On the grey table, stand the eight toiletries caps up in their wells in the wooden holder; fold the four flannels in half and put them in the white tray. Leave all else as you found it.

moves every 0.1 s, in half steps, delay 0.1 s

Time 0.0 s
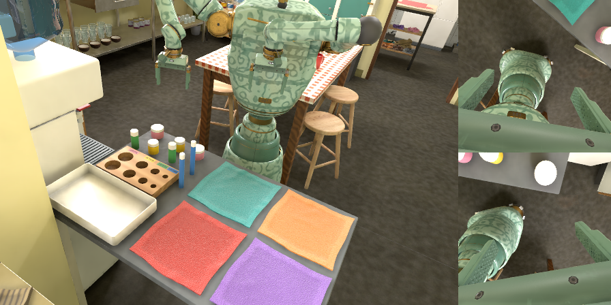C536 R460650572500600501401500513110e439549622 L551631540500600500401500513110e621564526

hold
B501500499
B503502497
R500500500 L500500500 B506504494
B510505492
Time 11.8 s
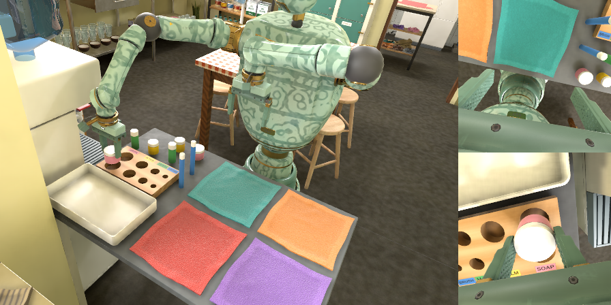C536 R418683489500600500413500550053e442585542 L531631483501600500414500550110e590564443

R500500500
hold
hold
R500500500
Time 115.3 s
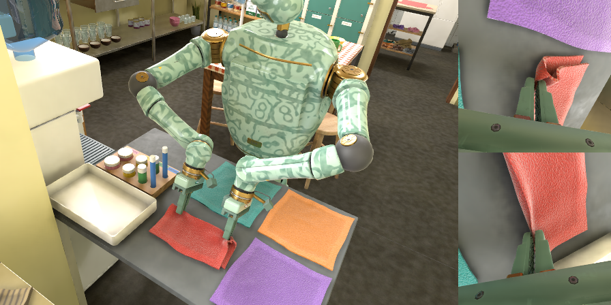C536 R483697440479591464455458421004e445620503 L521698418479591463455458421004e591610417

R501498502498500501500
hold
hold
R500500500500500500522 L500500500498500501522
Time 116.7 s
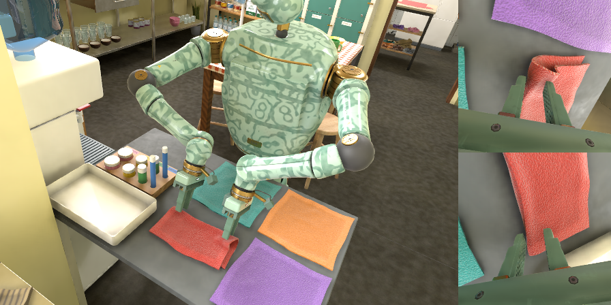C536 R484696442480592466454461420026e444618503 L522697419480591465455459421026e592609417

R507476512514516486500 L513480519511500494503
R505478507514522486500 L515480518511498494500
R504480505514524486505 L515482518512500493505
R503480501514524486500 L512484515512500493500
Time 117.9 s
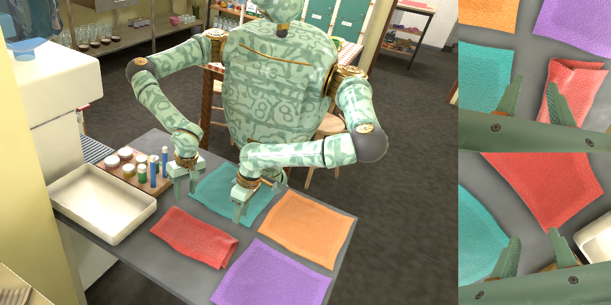C536 R486682444500600500416500445040e444608500 L530686429494599490450489414035e597601415

R497496491500530500503 L517484517512500493500
R494498489500530500500 L518488519511500494500
R494498489500530500500 L520490520507500495503
R494498489500530500500 L520492520
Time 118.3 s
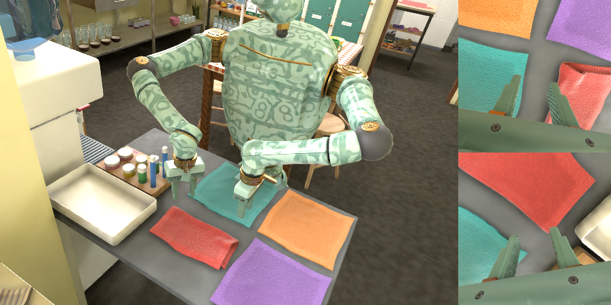C536 R485682442500600500406500466043e445606498 L534683432499600499450499414039e599600415

R493500488500530500500 L521496522
R493500488500528500500 L522500524
R493500488500528500503 L522500524500500500503
R493500488498530501500 L521498522
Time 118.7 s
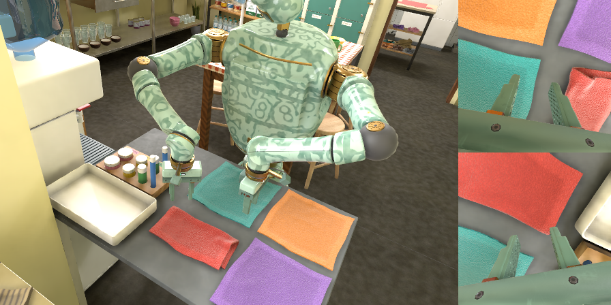C536 R484682439500600501401500487043e446606497 L538682437500600500450500414042e602599415

R493500488498530501500 L523498521
R493500488500530500500 L523500521
R494500489500530500500 L521500522
R493500488500530500500 L522500524
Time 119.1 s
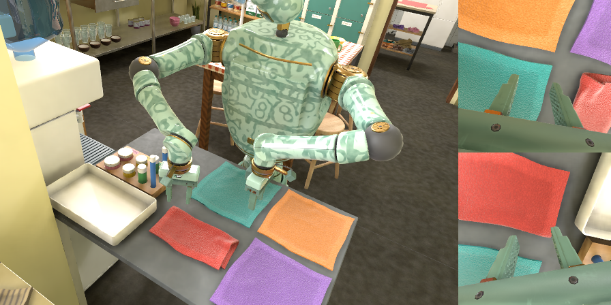C536 R482682437500600500400500507046e448605496 L542682441500600500450500414045e604599415

R493500488500530500503 L522500524500500500504
R493500488500530500500 L521498522
R493500488500528500500 L521498522
R494500489500524500500 L518500519
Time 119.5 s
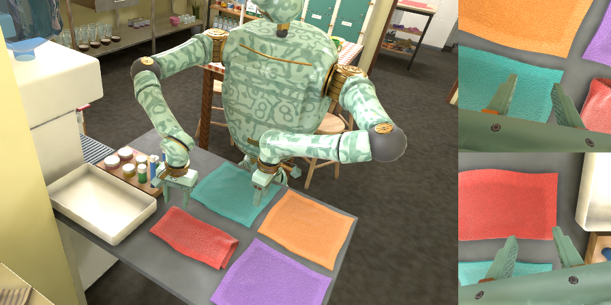C536 R481682433500600500405500533049e449605494 L548682446500600500450500414049e607599415

R495500493500520500500 L516500515
R498500494497516499500 L513500512
R499500496497512499500 L508498510
R499498498500506500500
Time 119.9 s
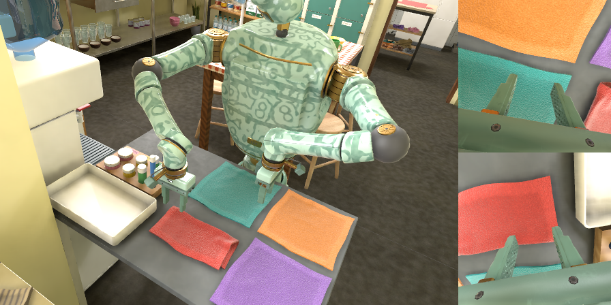C536 R480682431500600500412500547049e450605493 L551682450500600500450500414049e609600415

R500498500
L500500500
hold
hold
hold
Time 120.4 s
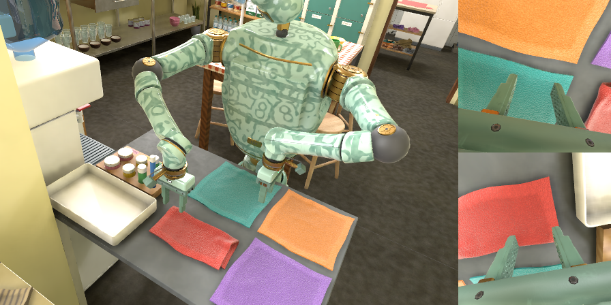C536 R480682431500600500413500549049e451605493 L551682450500600500450500414049e609600415

R497506499
R497514497
R497524497
R496532495500502500500
R496540495
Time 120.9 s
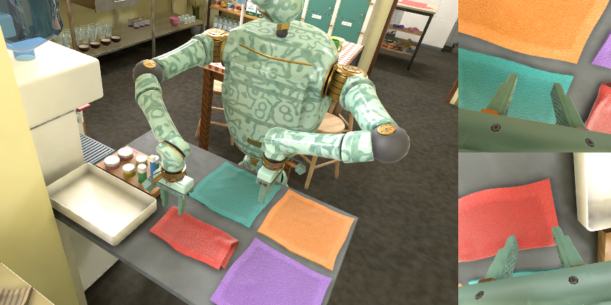C536 R479685431500600500413500549049e451607493 L551682450500600500450500414049e609600415

R496546495
R497544497
R500536500
R501526502
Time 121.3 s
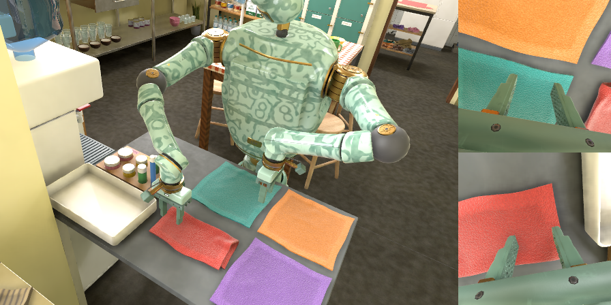C536 R478695429500600500413500550049e454613492 L551682450500600500450500414049e609600415

R501518502
hold
R500502500
hold
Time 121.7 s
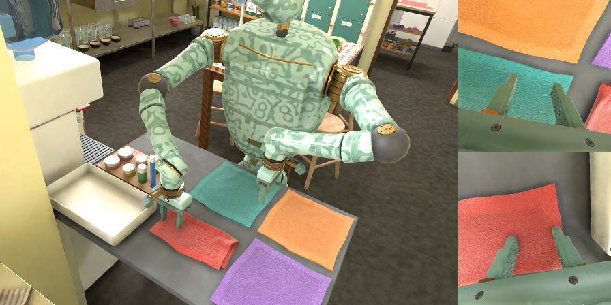C536 R478699430500600500413500550049e455616492 L551682450500600500450500414049e609600415

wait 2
R501500502
R501504502
R500506500
R500506500
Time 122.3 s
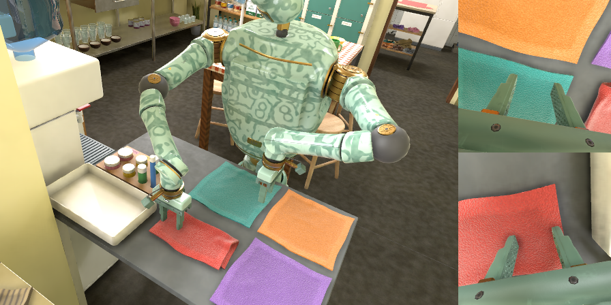C536 R478700430500600500413500550049e455616492 L551682450500600500450500414049e609600415

R501506502
R500506500500500500492
hold
hold
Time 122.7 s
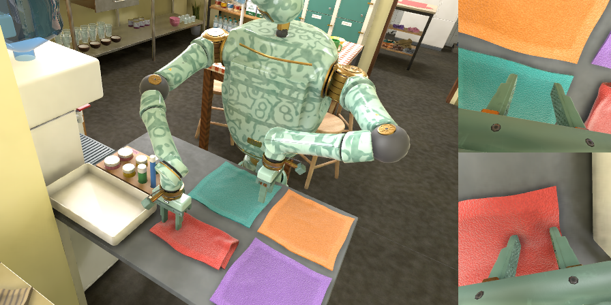C536 R478701429500600500413500550042e456617492 L551682450500600500450500414049e609600415

R501504502
R501506502500500500494
hold
R501504502500500500493
R501506502
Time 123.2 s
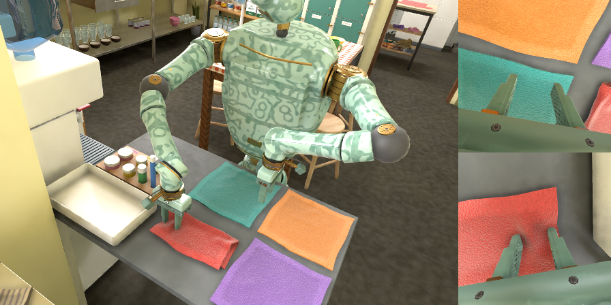C536 R478701429500600500413500550037e456617492 L551682450500600500450500414049e609600415

R501506502500500500493
hold
R501506502500500500493
hold
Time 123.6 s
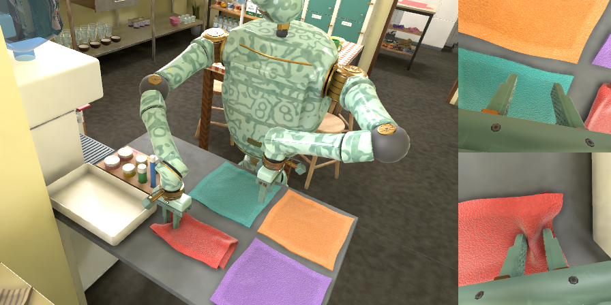C536 R478701429500600500413500550024e456617492 L551682450500600500450500414049e609600415

R501506502500500500493
hold
R501506502500500500493
R501506502500500500493
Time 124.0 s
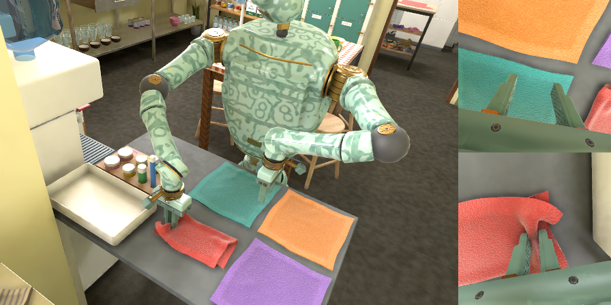C536 R478701429500600500413500550013e456617492 L551682450500600500450500414049e609600415

hold
hold
hold
R501506502
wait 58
R500502500
R500500500
R502496499
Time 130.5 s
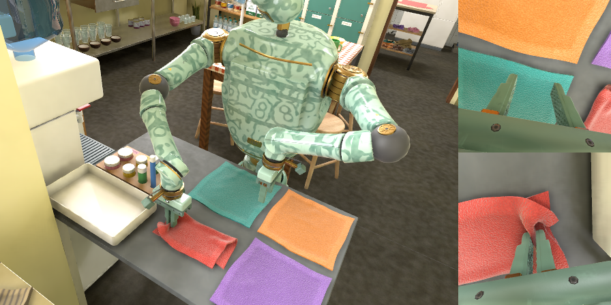C536 R478700429500600500413500550006e456617492 L551682450500600500450500414049e609600415

R502490499
R504484499
R506478498501500497490
R506474498
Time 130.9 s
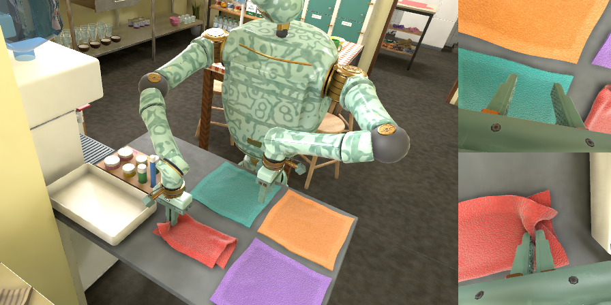C536 R479698429500600500413500550005e455616492 L551682450500600500450500414049e609600415

R506474498
R504480499
R504486499
hold
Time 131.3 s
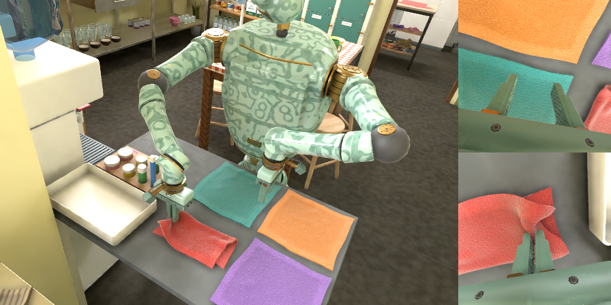C536 R480693429501600500413500550004e455613491 L551682450500600500450500414049e609600415

hold
R501498502
hold
hold
R498504501
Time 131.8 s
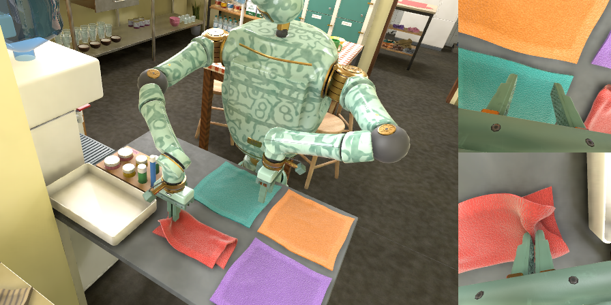C536 R480692429501600500413500550004e455612491 L551682450500600500450500414049e609600415

R498508501
R499514503
R497518503
R495522504498500501500
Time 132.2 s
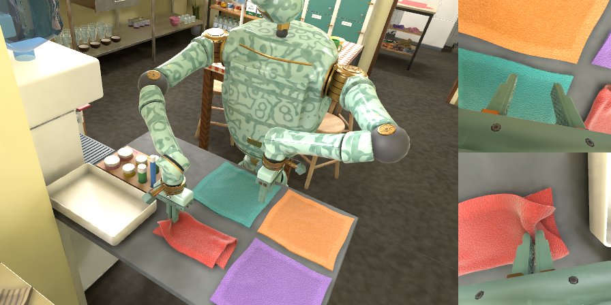C536 R479695429501600501413500550004e455614491 L551682450500600500450500414049e609600415

R495522504
R495518504
R497512503
hold
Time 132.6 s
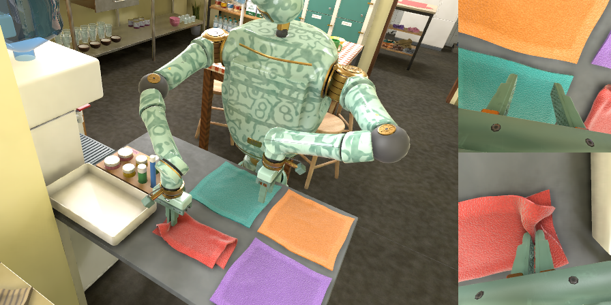C536 R478699429501600500413501550004e455616492 L551682450500600500450500414049e609600415

R498504501
hold
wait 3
R498502501501500502511
hold
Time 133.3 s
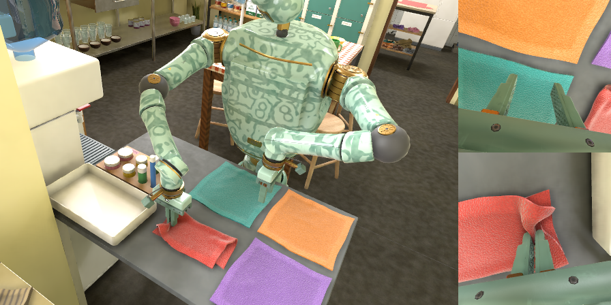C536 R478699429501600500413501550004e455617492 L551682450500600500450500414049e609600415

hold
hold
R501498502500500500518
R501500502
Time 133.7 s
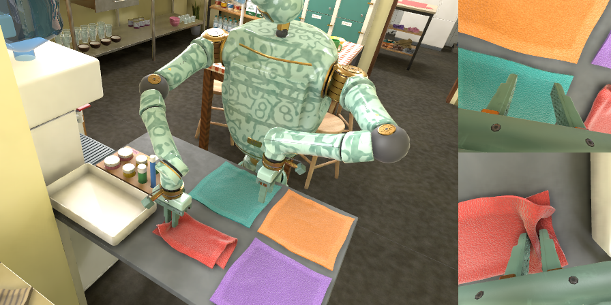C536 R478700429500600500413500550015e456617492 L551682450500600500450500414049e609600415

R501502502500500500517
hold
R500502500
hold
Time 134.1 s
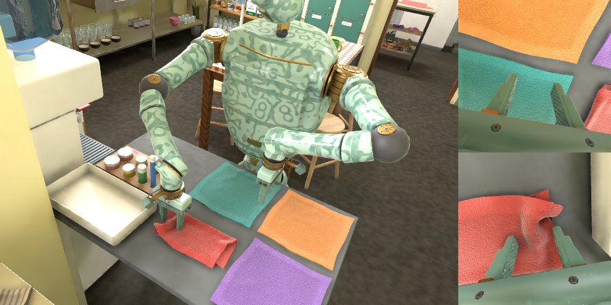C536 R478700430500600500413500550050e456617492 L551682450500600500450500414049e609600415

hold
R500492500 L497500499
R501482502 L494500496
R501468502 L492498490
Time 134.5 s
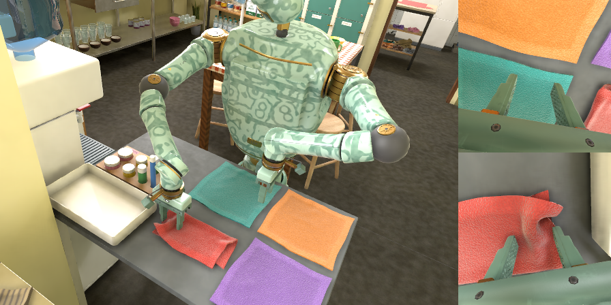C536 R478700429500600500413500550050e456617492 L551682450500600500450500414049e608600415

R501460504498498501500 L490498489
R504468505500488500500 L484500487
R504478505500478500500 L481500483
R504486505500474500500 L482500481
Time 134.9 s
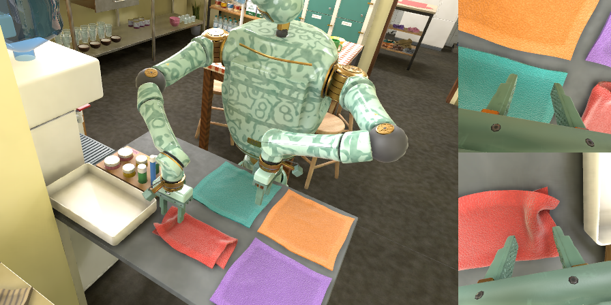C536 R479692430500600500411500545050e453613493 L548682447500600500450500414049e607600415

R502488506500472500500 L482498481
R502490506500470500500 L480498482
R503490508500468500500 L480500482
R503492508500468500500 L480500480
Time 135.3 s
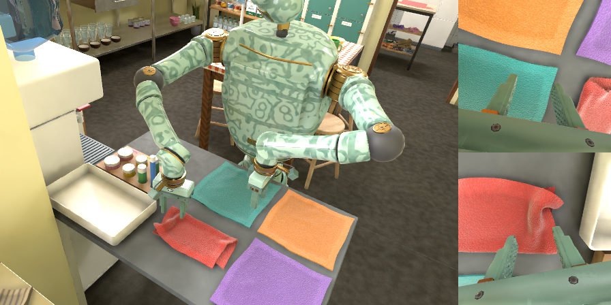C536 R479690431500600500403500524050e451612494 L544682443500600500450500414049e605599415

R502492506500470500500 L482500481
R505492507500470500500 L482500481
R505492507500470500500 L480500482
R503494508500470500500 L480500482
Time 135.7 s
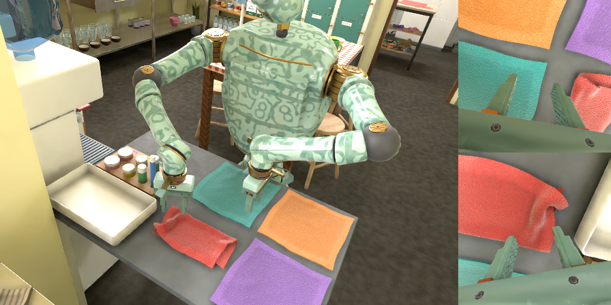C536 R480689432500600499400500504050e450612495 L540682439500600500450500414049e603599415

R503494508500470500497 L482500481500498500500
R505494507500470500500 L482500481
R505494507500470500500 L482500481
R503496508501472502500 L482502479498500501500
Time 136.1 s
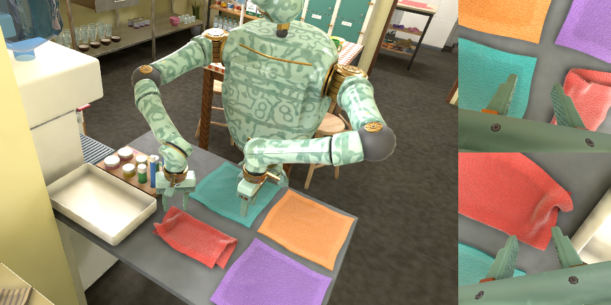C536 R481687434500600500402500479047e449612496 L536683434500600501451501413049e600600415

R503496508499470503500 L482502479496500501500
R503496508497470503500 L482502479496500501500
R503496508497470503500 L482502481497502503500
R503498508497472503500 L482504479495500504500
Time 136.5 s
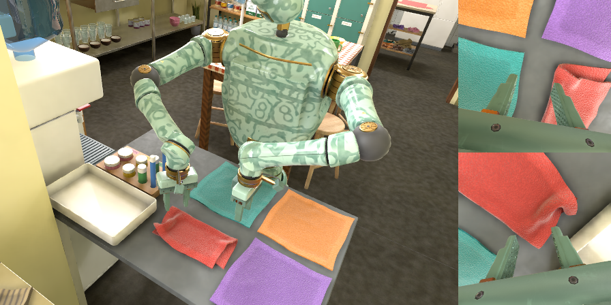C536 R481687435499600498410498457047e448612497 L531683430499600499450499413049e597600415

R504498505496472506500 L482504479494500502500
R504498505496470506500 L482504479494500502500
R503498508496470506500 L484504478495500504500
R503500508497470503500 L484506478495500504500
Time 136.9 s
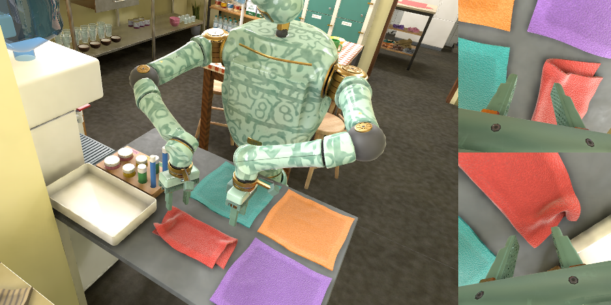C536 R482686436496600495421494439047e447613498 L527685425497600495450494413049e595601416

R505500507497470503500 L482506481494500502500
R505500507496470506500 L482506479494500502500
R502500506496472506500 L484504480495500504500
R502502506497476503500e495496504 L487504481495500504500
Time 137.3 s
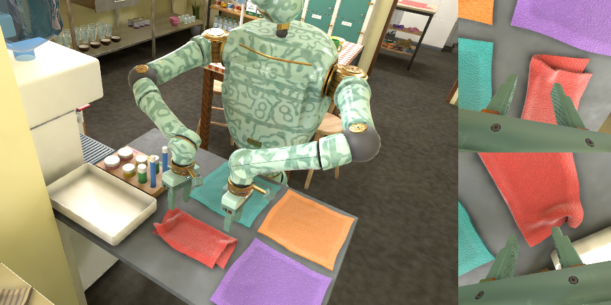C536 R482687438494599491437489423047e446614500 L524686420495600492450490414049e592602416

R504502505497480503500 L488504485
R501500504499484503500 L490502489498500501500
R501498504499488503500 L493500492498500501500
hold
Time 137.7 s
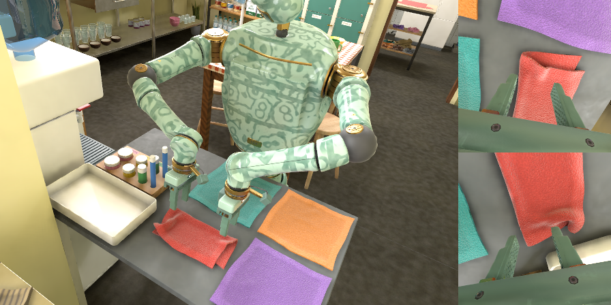C536 R482687439493599489449487415047e445613500 L521687417494599490451488414049e591603417

hold
R500500500
hold
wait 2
R501502502 L501504502
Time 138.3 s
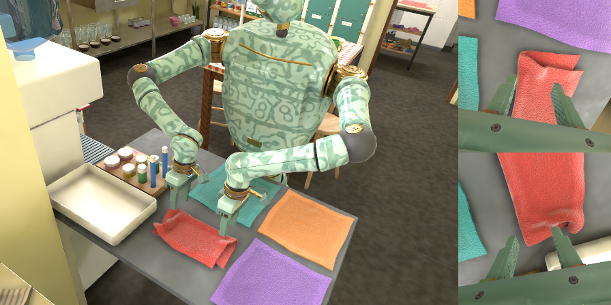C536 R483687439493599488451486414047e445613501 L521687417494599489450488414049e590603417

R499508503 L499508503500500500497
R496512501501500497500 L497512503
R496516501501500497497 L498516505
R496522501 L498522505
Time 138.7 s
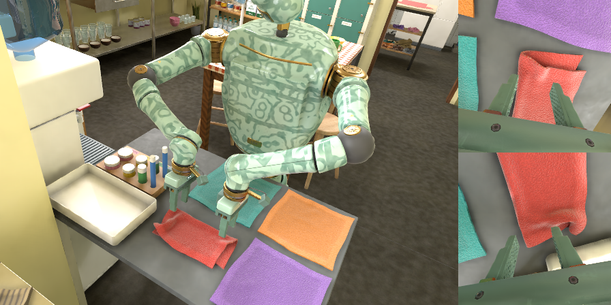C536 R482689439494599489450488414047e445614501 L520689417494599489450488414046e590604417

R494526502 L498526505
R497528503 L498528505
R499526503 L499526503500500500497
R500522500 L498522501498500501497
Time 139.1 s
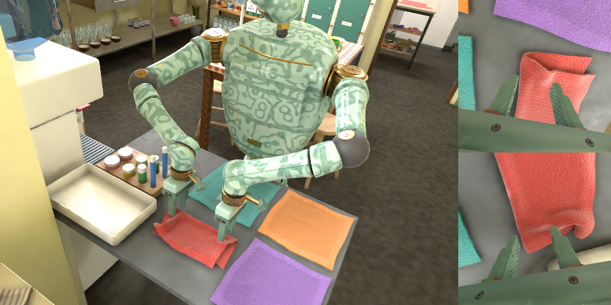C536 R481694439494599489450488414044e445618501 L520694418494599489450488414046e588608418

R500520500 L501520502
R501514502 L501514502
R501508502 L500510500
R500504500
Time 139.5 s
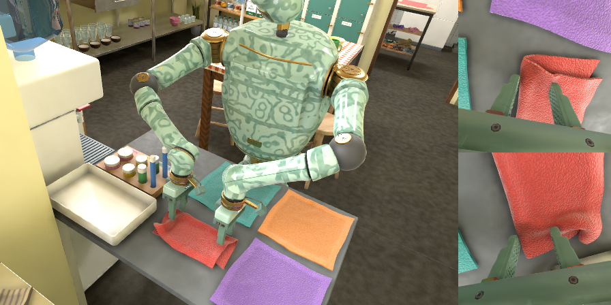C536 R481699439494599489450488414044e446620502 L520699418494599489451487414043e587611418

hold
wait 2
R500502500 L501500502
L500502500
R500502500 L500504500
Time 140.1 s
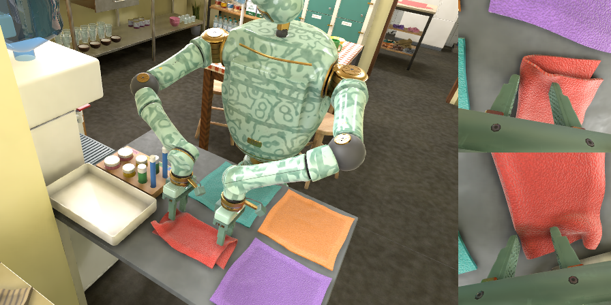C536 R481699439494599489450488414044e446621502 L520699418494599489451487414043e587611418

R500504500 L500506500
L500506500
L500506500
R500502500 L500506500
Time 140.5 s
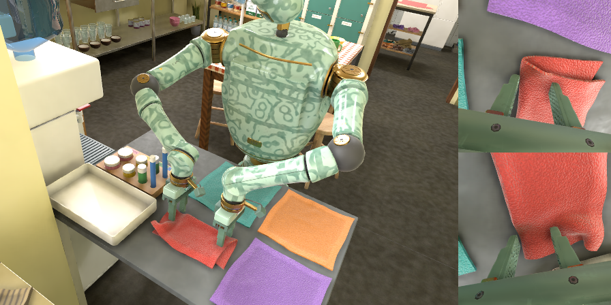C536 R481700439494599489450488414044e447621502 L520701418494599489451487414043e587612419

R500504500502500499500
R500504500
R500502500500500500500
R500500500
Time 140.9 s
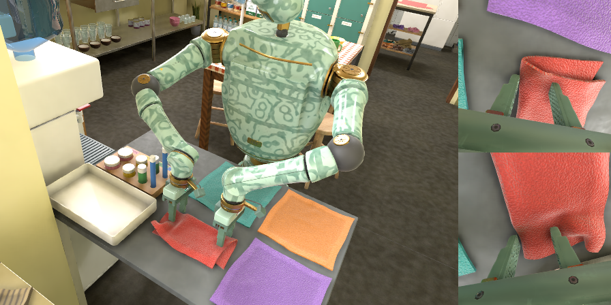C536 R481701439495599490450488414044e447622501 L520701418494599489451487414043e587612419

hold
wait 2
R500502500
R499504498
R500504500
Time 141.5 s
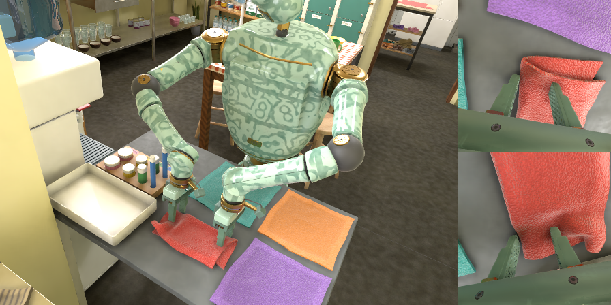C536 R481701439494599489451488414044e447622501 L520701418494599489451487414043e587612419

R499504498500500500492 L499506498501500502494
R499504496 L499506496
R496504495500500500490 L498504494500500500494
R496504495500500500496 L497504491
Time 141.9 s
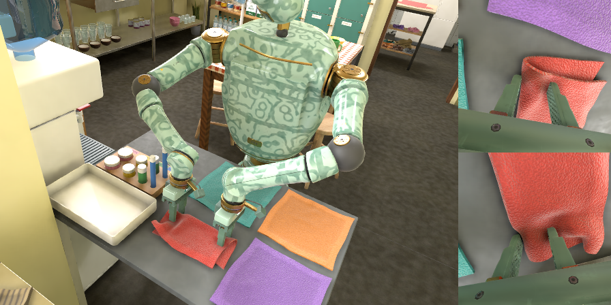C536 R481701438494599489450488414035e447622501 L520701418494599489451488414033e587612419

R496504495500500500490 L495504491498500501495
R495506493500500500494 L495504491
R496506495500500500497 L497504491498500501494
R495504493 L494504489
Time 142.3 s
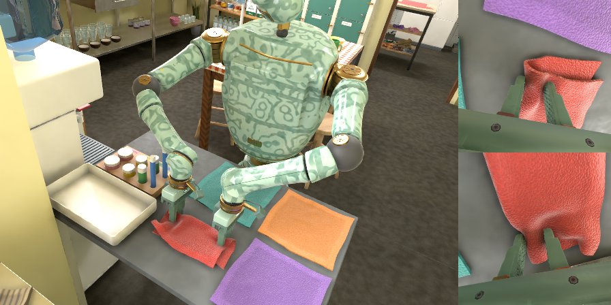C536 R480701438495599489451488414027e448622501 L519701417494599489451488414022e586612419

R495504493499500503490 L497504491497500503495
R496504495497500503495 L497504491
R498506494496500501496 L497504492496500501495
R495506493 L495504491496500501500
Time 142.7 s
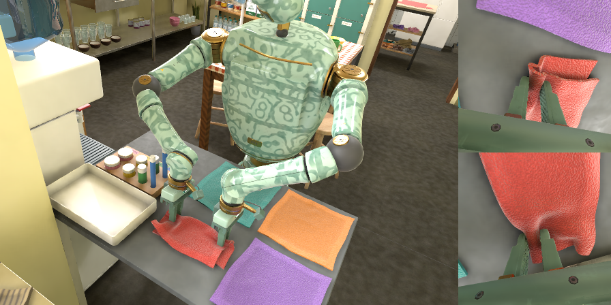C536 R480701437493599488451486414018e448622501 L518701416493599488451486414014e586612419

R495504493498500501492 L497504491496500501493
R495504491497500503492 L496506489497500503493
R495506493497500503494 L497504491496500501495
R498506494498500501494 L497504492496500501495
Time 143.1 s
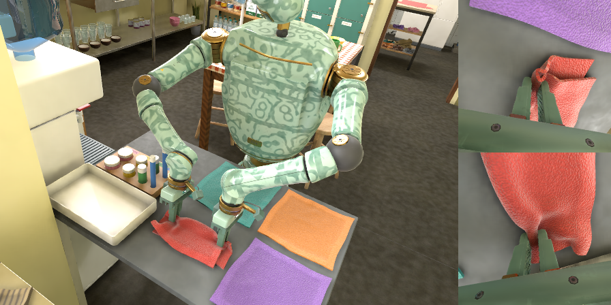C536 R479701435492599486451484414011e448622501 L518701415491599486451483414010e586613419

R499504496498502501495 L498504494498500501495
hold
R499506498500500500500
hold
hold
